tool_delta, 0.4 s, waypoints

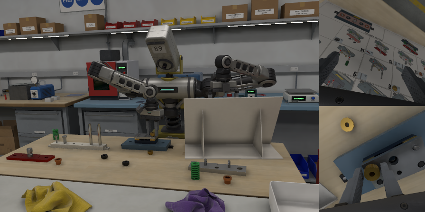R -47 388 1312, 0 100 0, -87 0 48, 31. L 291 259 1273, 0 100 0, 100 0 10, 110. Base. Camera 467, -1 19 98, 100 4 0

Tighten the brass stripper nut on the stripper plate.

R500500500500500394500 L500500500 B500500500
